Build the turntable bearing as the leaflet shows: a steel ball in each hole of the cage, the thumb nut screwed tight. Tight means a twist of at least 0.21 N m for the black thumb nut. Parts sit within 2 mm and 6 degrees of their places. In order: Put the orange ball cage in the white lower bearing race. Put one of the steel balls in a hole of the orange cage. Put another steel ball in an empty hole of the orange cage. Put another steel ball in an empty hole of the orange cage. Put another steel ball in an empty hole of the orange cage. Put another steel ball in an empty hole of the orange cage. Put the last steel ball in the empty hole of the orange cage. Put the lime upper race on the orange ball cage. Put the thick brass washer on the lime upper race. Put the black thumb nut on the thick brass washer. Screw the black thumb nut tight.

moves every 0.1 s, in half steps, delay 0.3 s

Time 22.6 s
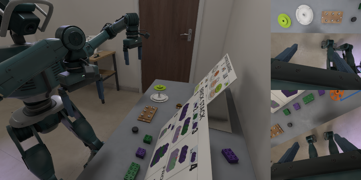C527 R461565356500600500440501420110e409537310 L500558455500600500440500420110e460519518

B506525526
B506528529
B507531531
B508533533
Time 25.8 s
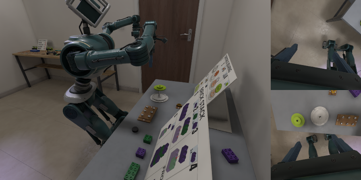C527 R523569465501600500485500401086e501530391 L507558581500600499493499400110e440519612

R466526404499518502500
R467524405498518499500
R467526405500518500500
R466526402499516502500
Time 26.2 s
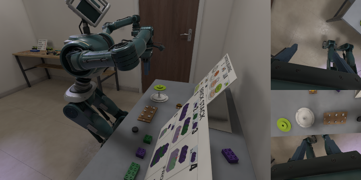C527 R516574444500600501472501404050e488533371 L507558581500600499493499400110e440519612

R467524405499516502500
R467524405499518502500
R466526404498518499500
R466526404498518499500
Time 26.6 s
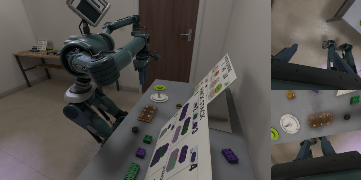C527 R509580422500600501459501409040e469538356 L507558581500600499493499400110e440519612

R467526407499518502500
R467526405499518502500
R466526402500518500500
R466524404500516500500
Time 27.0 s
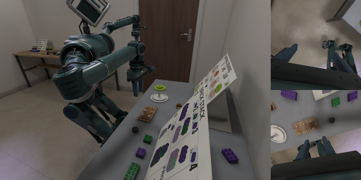C527 R501586401501600501447501415040e446542347 L506558581500600499493499400110e440519612

R467524405499516502500
R467526405497518501500
R467526405498518499500e431502509
R467524405500518500500e441502511
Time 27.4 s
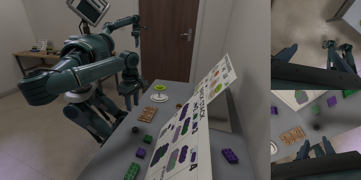C527 R494591380500600501437501423040e424542346 L506558581500600499493499400110e440519612

R467524407500518500500e449502511
R467526405498518499500
R467524405498516499500
R467524405500518500500
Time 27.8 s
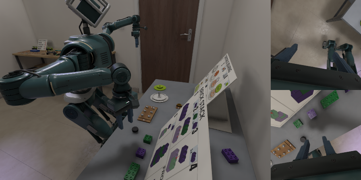C527 R487597358500600501426501432040e411542349 L507558581500600499493499400110e440520612

R467526407500518500500
R466526404497518501500e493504501
R467526405497518501500e500506500
R469524406500516500500e508504497
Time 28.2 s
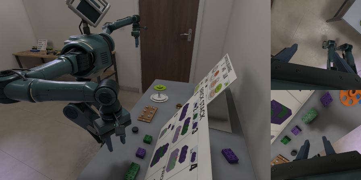C527 R480603337500600501418501443040e405541351 L507558581500600499493499400110e440520612

R469524406500516500500
R469526406498518499500
R471528411498518499500
R477528433498512499500
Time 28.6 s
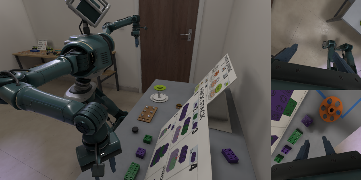C527 R473608316500600501411500454040e407542350 L507558581500600499493499400110e440520612

R486526457498508499500
R494516480
hold
hold
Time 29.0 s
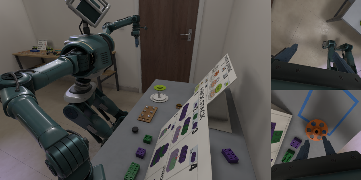C527 R467615299500600500407501464040e413543348 L507558581500600499493499400110e440520612

hold
hold
hold
R502500501
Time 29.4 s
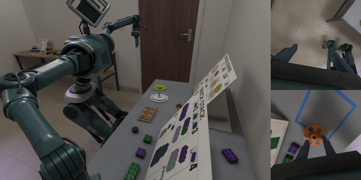C527 R466616297501600500406501465040e413543348 L507558581500600499493499400110e440520612

R504500502
hold
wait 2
R503514497
R507528494
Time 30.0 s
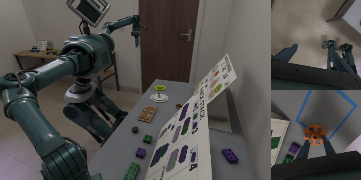C527 R467616297501600500406501465040e413543348 L507558581500600499493499400110e440520612

R507530494
R502524496
hold
R500502500
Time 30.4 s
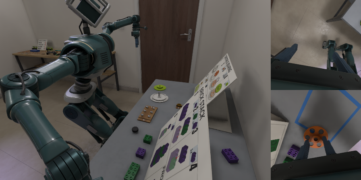C527 R468620296500600500406500465040e416543348 L507558581500600499493499400110e440520612

R500500500
hold
R500500500499500502460
hold
R500500500
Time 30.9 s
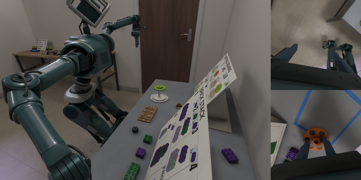C527 R468622296501600500406501465040e417543347 L507558581500600499493499400110e440520612

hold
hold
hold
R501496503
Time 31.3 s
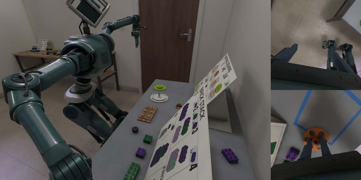C527 R468622296500600500406500465024e417543347 L507558581500600499493499400110e440520612

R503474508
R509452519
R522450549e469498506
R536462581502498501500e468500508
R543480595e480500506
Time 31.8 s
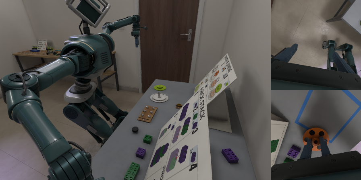C527 R469617298500600500406500465024e414543348 L507558581500600499493499400110e440520612

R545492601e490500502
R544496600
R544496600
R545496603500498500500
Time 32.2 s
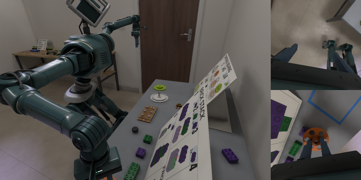C527 R477611318500600500407500464024e410543349 L506558581500600499493499400110e440520612

R544496600
R545496601
R545498601503498499500
R544496600
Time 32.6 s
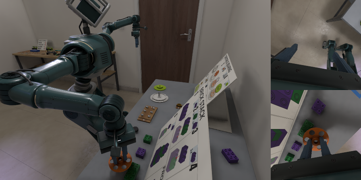C527 R487610340500600499407499464024e413542348 L506558581500600499493499400110e440520612

R544496600
R544496600
R546496599500498500500
R544496598
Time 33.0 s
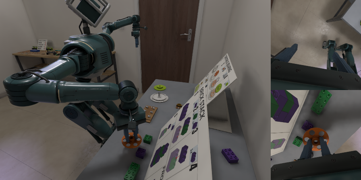C527 R496609363500600500407500463024e423543346 L506558581500600499493499400110e440520612

R544496600e590504504
R544496600e596498511
R546496599500498500500e600504522
R544496600e599506528
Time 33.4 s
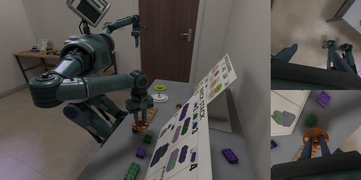C527 R506608385500600500407500462024e441545347 L506558581500600500493499400110e440519612

R544496600e600504537
R544496598e596500544
R544496600501498498500
R544494598
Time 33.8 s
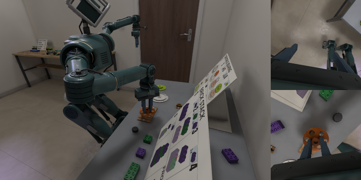C527 R516607407500600500408499462024e464545353 L507558581500600500493500400110e440520612

R544496598
R545496601
R545496601500498500500
R545494601
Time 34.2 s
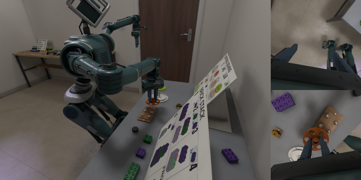C527 R525606429500600500408500461024e484546366 L507558581500600500493500400110e440520612

R543494595
R534496576501498498500
R523498552
R512498527
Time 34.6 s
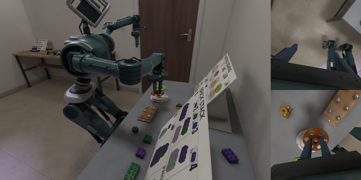C527 R535605452499600499408499460024e499547386 L507558581500600500493500400110e440520612

hold
hold
hold
hold
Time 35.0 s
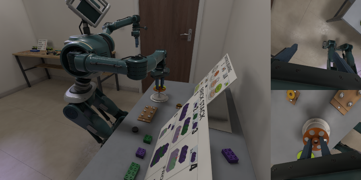C527 R538605459500600500409500459024e503547392 L507558581500600499493499400110e440520612

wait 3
R499504497
R499508497
R499510497500502500500
R499510497
R499512497
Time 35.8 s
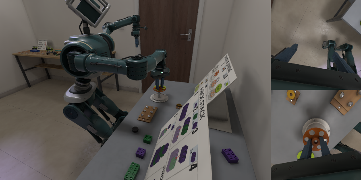C527 R538605459500600500409500459024e502547392 L507558581500600499493499400110e440520612

R499512497
R499512497502502501500
R498510499
R498510499
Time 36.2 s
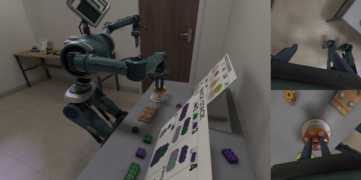C527 R537608458500600500408500460024e502548392 L507558581500600499493499400110e440520612

R500512500
R500512500
R500510500
R500512500
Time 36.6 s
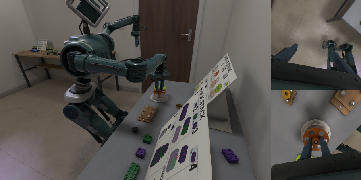C527 R537610458500600501408500461024e502550391 L507558581500600499493499400110e440520612

R500512500
R500512500
R500510500
R500510500
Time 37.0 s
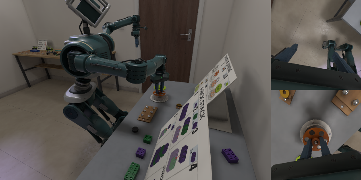C527 R537613458500600501408500461024e502551391 L507558581500600499493499400110e440520612

R498510499
R498512499
R501512498
R501512498
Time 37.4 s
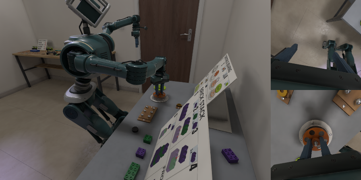C527 R537615458500600501408500461024e502552392 L507558581500600499493499400110e440520612

R498512499
R498510499498500499500
hold
hold
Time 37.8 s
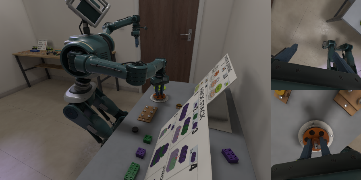C527 R537618458500600501408500461024e502553392 L507558581500600499493499400110e440520612

R500500500500500500514
R500500500500500500509
hold
R500500500
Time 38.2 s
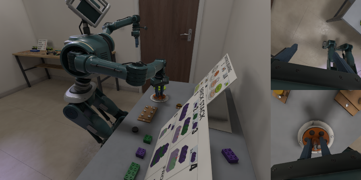C527 R537619458500600500408500461024e502554392 L507558581500600499493499400110e440520612

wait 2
R500474500
R499444497
R498422490e497452486
R494412480e494448480
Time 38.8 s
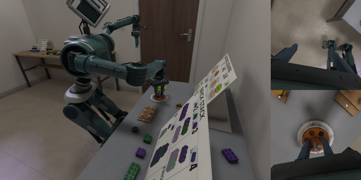C527 R537618458500600500408500461033e502553392 L507558581500600499493499400110e440520612

R484418458499504502500
R474436434499506502500
R471462417500508500500
R468488409500508500500
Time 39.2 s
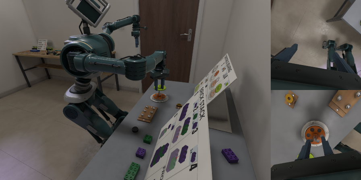C527 R536601454500600500408500461033e499543386 L507558581500600499493499400110e440520612

R464512408499508502500
R468532414499508502500
R476558435499508502500
R484576456500506500500
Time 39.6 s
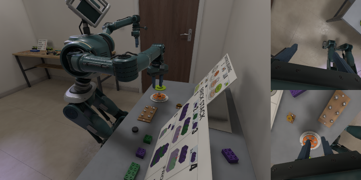C527 R530594438501600500406501466033e491541374 L507558581500600499493499400110e440520612

R491572476
R495552491
R499528497
hold
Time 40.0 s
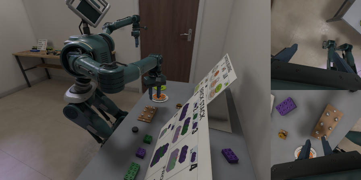C527 R525607423500600500404500472033e479548362 L507558581500600499493499400110e440520612

hold
R500500500
R500504500500500500491
R499518497
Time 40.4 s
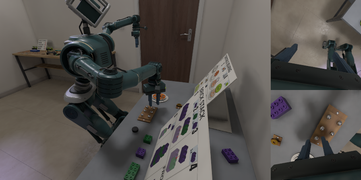C527 R524612422500600500404500472033e479549362 L507558581500600499493499400110e440520612

R498532495
R498534495
R499528497
R500514500
R500504500
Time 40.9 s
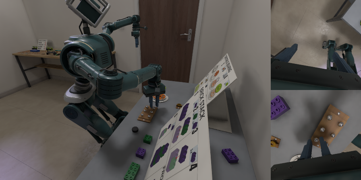C527 R524617422500600500404500472024e479552362 L507558581500600499493499400110e440520612

hold
R500500500
R500500500500500500476
hold
hold
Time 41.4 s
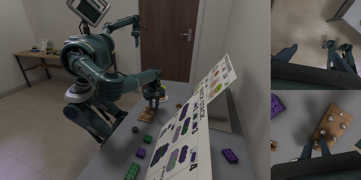C527 R524620421500600500404500472024e478552362 L507558581500600499493499400110e440520612

hold
R501496503
R504476511
R509458524e519480512
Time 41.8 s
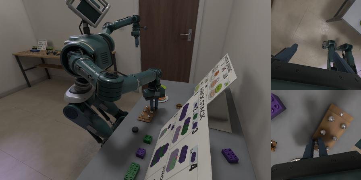C527 R524620422500600500404500472014e478552362 L507558581500600499493499400110e440520612

R520460555e542482534
R532474582e564490559
R535488594
R535498594
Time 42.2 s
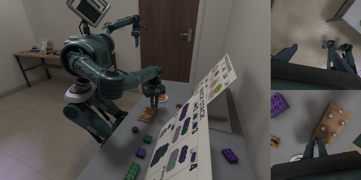C527 R526614425500600500404500472014e483549366 L506558581500600499493499400110e440520612

R528506576
R518510554
R508506526
R503502508
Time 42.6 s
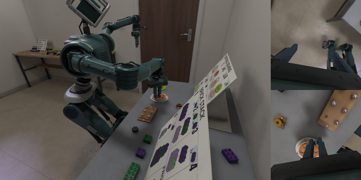C527 R533612446499600500404499472014e497550382 L507558581500600499493499400110e440520612

hold
hold
R501514498
R501526498
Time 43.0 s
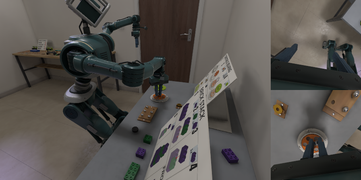C527 R535613451500600500404500472014e498551385 L506558581500600499493499400110e440520612

R501528498
R500522500
hold
R500502500
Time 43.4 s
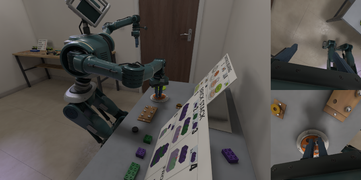C527 R535617450500600500404500472014e498553385 L507558581500600499493499400110e440520612

hold
hold
R500500500500502500514
R500500500500502500507
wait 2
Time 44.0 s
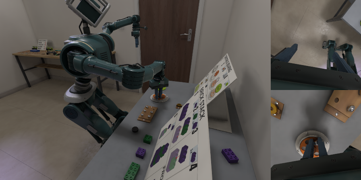C527 R535619450500600500404500472014e498553385 L507558581500600499493499400110e440520612

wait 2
R500474500
R499448497
R494424493
R485412485500498500500
